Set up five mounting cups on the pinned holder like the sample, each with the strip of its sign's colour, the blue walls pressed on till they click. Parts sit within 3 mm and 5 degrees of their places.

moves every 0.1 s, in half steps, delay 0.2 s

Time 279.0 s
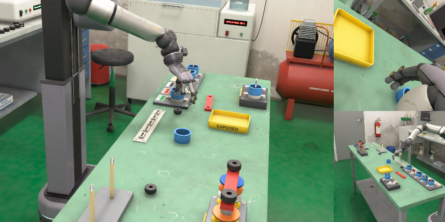C523 R522623557501600499558499419063t512501604i520577605m505577605r492533556e438550568

R494500351500544500500
R496504381500536500500
R498508413500526500500
R499508450498516499500
hold
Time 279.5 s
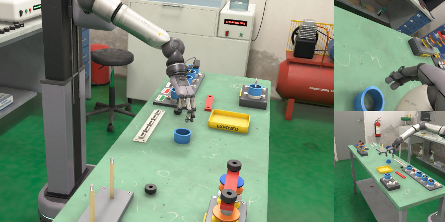C523 R521623528500600501532501405063t512501604i520577605m505577605r492533556e445548569

hold
hold
hold
R498528504
R496558507
R495570506
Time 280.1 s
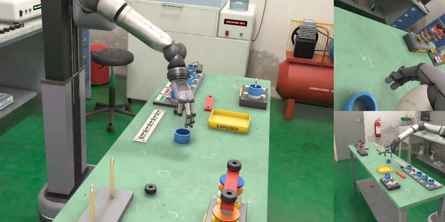C523 R521625523500600500527500404063t512501604i520577605m505577605r492533556e449548570

R497564505t500504500i500496500m500496500
R498544504t500511500i500490500m500495500
R498528504m500495500
Rt500505500i500496500m500495500
Rt500499500m500495500
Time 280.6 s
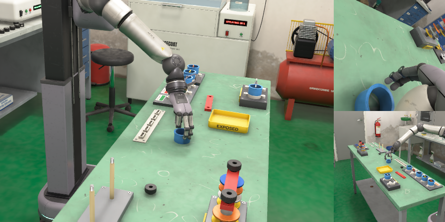C523 R520636524500600500527500404056t512505605i520573605m505574605r492533556e454551571

Rm500495500
Rt501506500i499496500m500499500r500500499
Rt501514498i499493499m500497499r500500498
Rt501519498i499491499m500495499r500500497
R499494502m500493499
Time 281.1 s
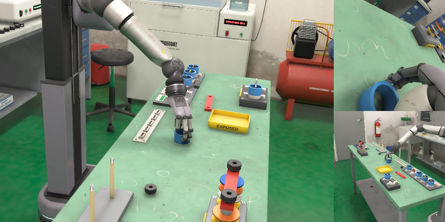C523 R520637524501600500527500404047t512508605i520569605m505568605r492533556e455551571

R499476502t501517498i499489499m500491499r500500498
R499452506500498500500r500500498
R500420527500492500500t501517497m500491498r500500498e447478489
R502398553500484500500r500500498e424480486
R502406596500470500500e412496484
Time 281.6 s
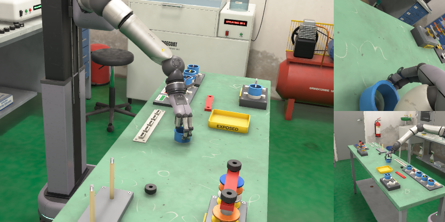C523 R520635524500600500527500404044t512511605i520568605m505568605r492534552e454550571

R505428633500458500500r500500498e413512486
R507458661500450500500e427528489
R508478675500444500500
R508490680500442500500r500501498
R507494682500442500500
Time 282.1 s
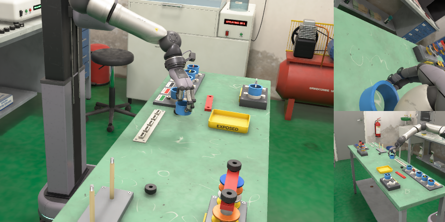C523 R521620542500600500546500411044t512511605i520567605m505568605r492534549e438549568

R507496682500442500500
R507498682500442500500
R507500682502442501500r499501500
R506502681502442501500
R506504676502444501500
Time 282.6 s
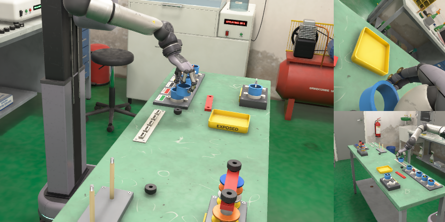C523 R522618577501600499576499435044t512511605i520567605m505568605r492535547e436550568

R505504665502448501500
R503510634502458501500
R502514600502468501500
R500512561502480501500
hold
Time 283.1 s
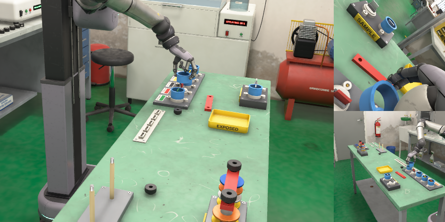C523 R524619609500600499594499467044t512511605i520567605m505568605r491535547e451540572

R500502513
hold
hold
hold
R499516502
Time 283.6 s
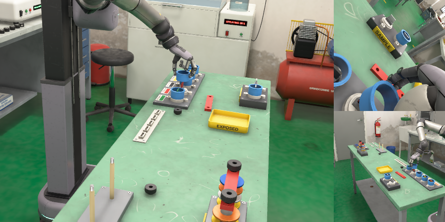C523 R524621617500600500597500475044t512511605i520567605m505568605r491535547e457538574

R499532502
R499548502
R501552503
R501546503
R499536502
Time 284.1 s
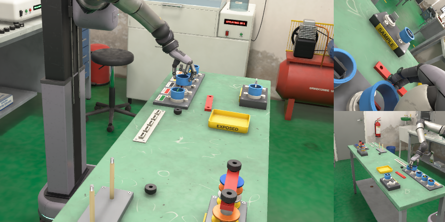C523 R524626617500600500597500475044t512511605i520567605m505568605r491535547e458540575

R499522502
hold
hold
hold
hold
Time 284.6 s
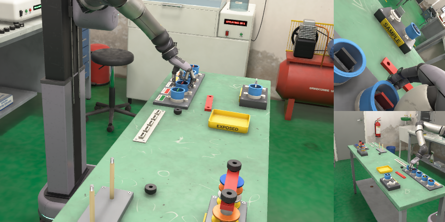C523 R524631617500600500597500475044t512511605i520567605m505567605r491535547e462543575

R500504500t502529493i499485497m500488497
R500506500t504541485i498478495m500481494
R500514500t504542485r500501500
R499524502t504542484i498477495m500480494
R500532500501500503500
R500538500502500505500
R500538500500500504500
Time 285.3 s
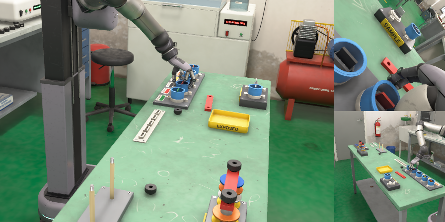C523 R524632617501600500597499475042t511512604i520567605m505567604r491536547e462544575

R500534500501500503500
R499530502500500500500
hold
hold
hold
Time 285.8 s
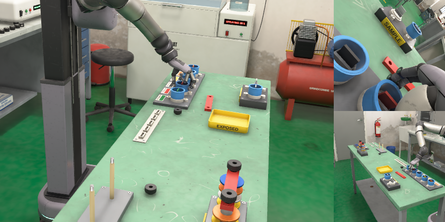C523 R524633617502600500597498475042t510511604i521565605m505566604r491536547e463545576

hold
R498504499t506540486i497480495m500483496r500500499
R498486499t506535490i498483497m500486498
R497482501t505531492i498485497m500488498
Rt504528494i498487498m500489498
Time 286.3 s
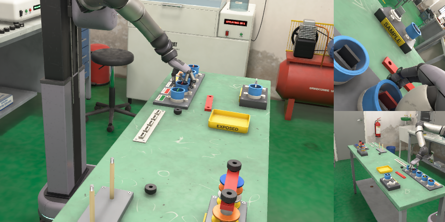C523 R524633617502600500597498475042t510511604i521566605m505566604r491536547e463545575

Rt503525495m500489498
R498494504t503524495i498488498m500490498
Rt503523496i498488498
Rt503522496i498489498m500491498
Rt503521496
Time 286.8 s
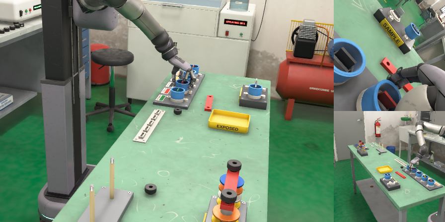C523 R524631617501600500597499475043t510511604i521566605m505567605r491536546e461544575

R499504502
R499508502t502515498i499492499m500493499
R499508502t500505500i500497500m500498500
Rt500499500i500501500m500501500
Rt500498500i500502500m500502500
Rt500497500i500503500m500503500
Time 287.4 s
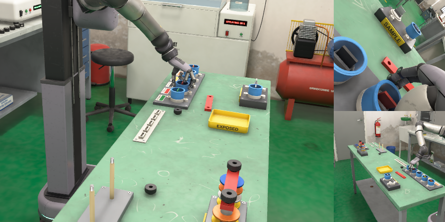C523 R524632617501600500597499475045t510510604i521567605m505568605r491536546e462544575

Rt500496500i500504500m500504500
Rt501493500i499507500m500507500r500499504
Rt502496500i499505500m500504500r501497505
Rr501498506
Rr500499505
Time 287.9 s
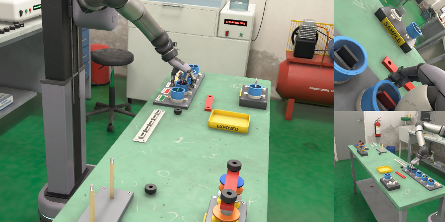C523 R524633617501600500597499475057t511504605i521573606m505574605r491536548e462544575

R501496503r500500504
R501480503
R499458502t500496500i500504500m500504500
R499426502t500488499i500513499m500513500
R499400502t501487499i500514499m500514500
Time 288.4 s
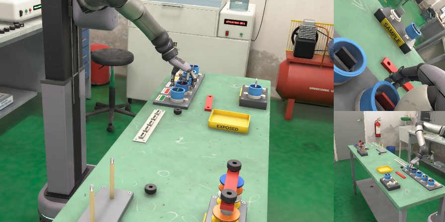C523 R524631617501600500597499475059t512503604i520575606m505575605r492534555e462544575

R499384502
R498378504
R498388504
R498404504e460476499
R498436504e472490497
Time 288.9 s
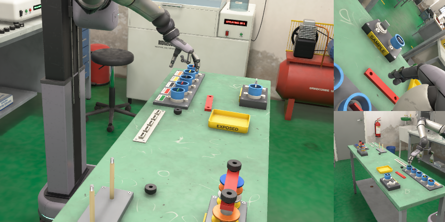C523 R524611617501600500597499475081t513490603i520589604m505589605r492534555e453536574

hold
hold
hold
R501498503
hold
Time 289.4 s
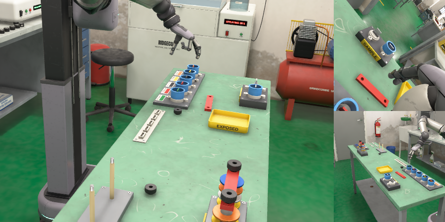C523 R524601617501600500597499475081t513490603i520589604m505589605r492534555e448533574

hold
hold
hold
hold
hold
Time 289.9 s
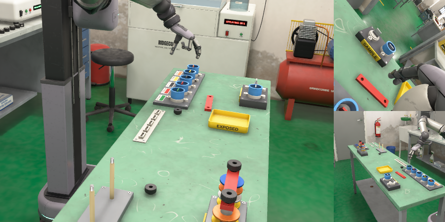C523 R524601617501600500597499475081t513490603i520589604m505589605r492534555e448533574

hold
hold
hold
hold
hold
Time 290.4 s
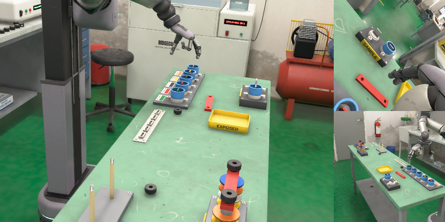C523 R524601617501600500597499475081t513490603i520589604m505589605r492534555e448533574

done
